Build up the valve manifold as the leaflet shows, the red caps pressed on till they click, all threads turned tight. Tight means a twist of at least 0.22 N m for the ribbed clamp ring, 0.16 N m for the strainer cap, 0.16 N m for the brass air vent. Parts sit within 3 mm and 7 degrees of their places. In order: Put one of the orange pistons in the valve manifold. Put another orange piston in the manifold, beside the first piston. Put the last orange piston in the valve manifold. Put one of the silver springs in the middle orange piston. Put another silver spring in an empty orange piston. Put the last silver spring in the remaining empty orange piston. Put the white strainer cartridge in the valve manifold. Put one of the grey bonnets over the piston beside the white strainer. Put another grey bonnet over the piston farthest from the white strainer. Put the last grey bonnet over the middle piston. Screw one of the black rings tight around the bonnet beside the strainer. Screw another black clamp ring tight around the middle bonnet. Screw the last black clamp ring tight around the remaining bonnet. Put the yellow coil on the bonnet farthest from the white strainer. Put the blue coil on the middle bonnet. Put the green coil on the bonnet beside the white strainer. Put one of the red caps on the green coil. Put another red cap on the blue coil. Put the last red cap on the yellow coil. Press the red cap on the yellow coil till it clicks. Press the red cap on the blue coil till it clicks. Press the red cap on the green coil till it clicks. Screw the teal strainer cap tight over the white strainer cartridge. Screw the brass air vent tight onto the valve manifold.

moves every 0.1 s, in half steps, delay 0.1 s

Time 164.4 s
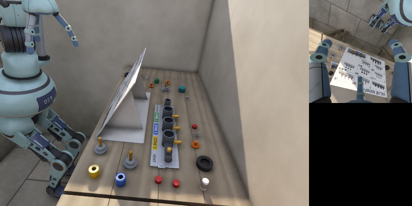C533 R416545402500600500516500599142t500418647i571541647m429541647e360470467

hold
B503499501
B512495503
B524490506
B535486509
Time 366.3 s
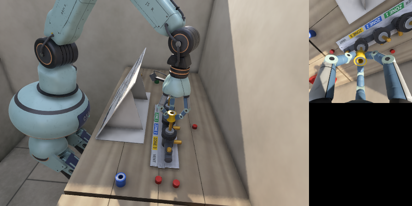C533 R524593379500600500588500548026t500479646i518510646m482511646e457486414

hold
hold
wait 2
R502504499
R502512499
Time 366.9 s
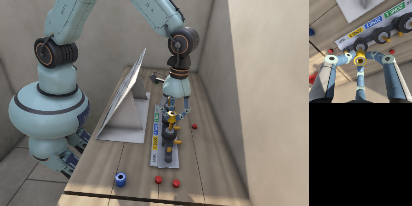C533 R524594379501600499587500548026t500479646i518510646m482511646e457486414

R501524502
R500536500
R500540500
R500538500
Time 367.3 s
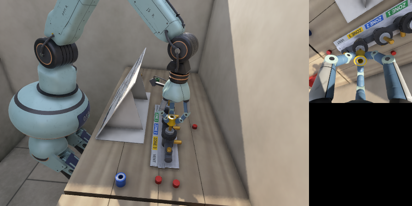C533 R524599379501600499588500548026t500479646i518510646m482511646e459488413

R500528500m514490493
R500516500
hold
R500502500
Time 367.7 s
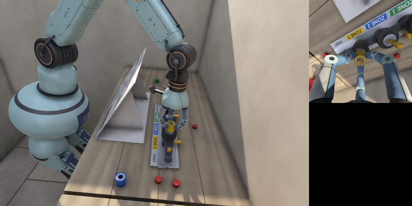C533 R524605379501600499588500548026t500479646i518510645m482510646e462490412

R500500500
hold
Rt500509496i489493494m511493494
R500500500500498500500t500503499i496498499m504498499
Rt500499500i501501500m499501500
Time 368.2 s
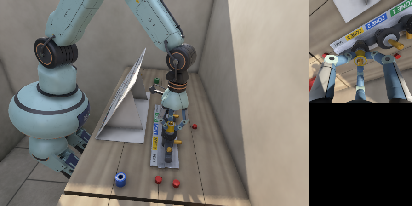C533 R524605379501600499587500549026t500478646i518510645m482510646e462490412

R500498500500498500500t500497500i503502500m497502500
R500496500t500495500i504503500m496502500
R499480498t500489500i509505500m490505500
R500464494500502500500t500492500m492505500
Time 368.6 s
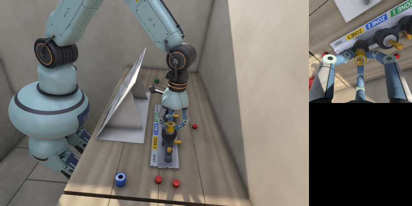C533 R524604379501600499587500550034t500474646i521512646m479512646e462490412

R494456479
R490458463t500499500m498502500
R480470445
R471486434
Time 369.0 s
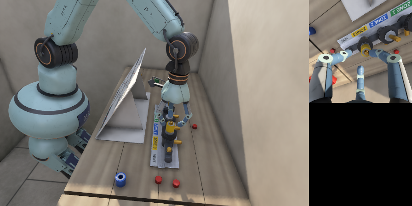C533 R522595373501600499587500549049t500467646i528516646m472516646e458487412

R459504430
R451518431
R444528436
R440536438
